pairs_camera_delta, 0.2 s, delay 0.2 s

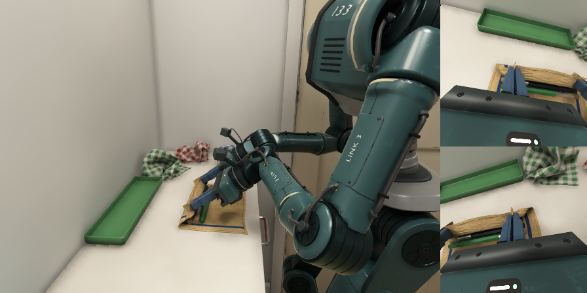R -45 97 904, -80 52 28, 12 -32 94, 2. L -60 146 756, -81 52 27, 12 -30 95, 2. Base. Camera 1208, 0 -95 -32

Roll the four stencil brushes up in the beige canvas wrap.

R: position x=+5 y=+3 z=+1 rotation rx=+0.5 ry=+0.3 rz=+0.6 grip=-2 | L: position x=+7 y=+4 z=+1 rotation rx=-0.1 ry=-0.1 rz=-0.2 grip=-1 | base forward=+0 left=+0 turn_left=+0.0
